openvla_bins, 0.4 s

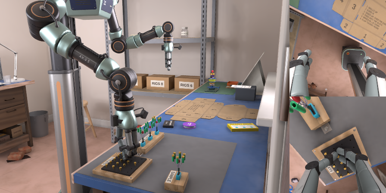R -57 180 819, 3 97 22, 62 16 -77, 0, tips 0 -8 145, 12 5 146, -12 9 146. L 147 -183 1607, 3 98 22, -6 22 -97, 126, tips 0 75 145, 12 -74 147, -12 -74 147. Base. Camera 389, -3 -97 -22

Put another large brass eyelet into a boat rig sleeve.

127 115 125 128 128 128 0 128 128 128 128 128 128 128 128 128 128 128 128 128 128 128 255 128 128 128 128 128 128 128 128 128 128 128 128
